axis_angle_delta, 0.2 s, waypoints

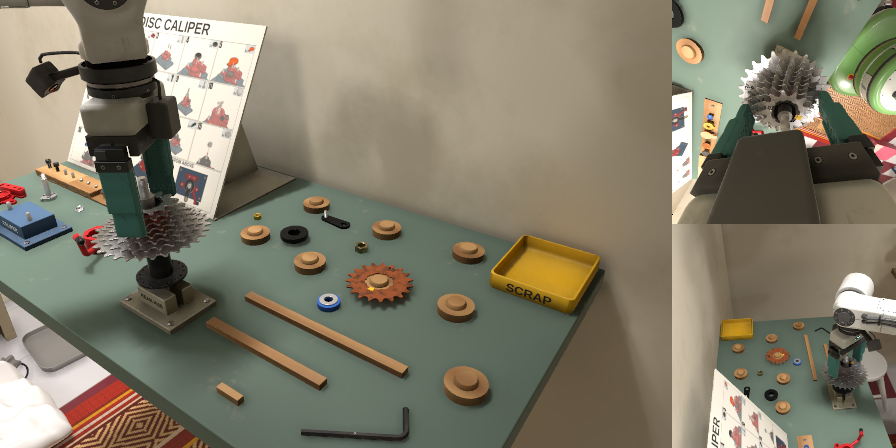R 581 206 136, 0 0 -100, -74 -68 0, 85. Base. Camera 363 -317 395, 60 63 -48, 71 -70 -2

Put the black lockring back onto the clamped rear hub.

position: 0.0 0.0 0.5; rotation: 0.46 -0.89 -0.01 0.1
base: 0.0 0.0 0.0
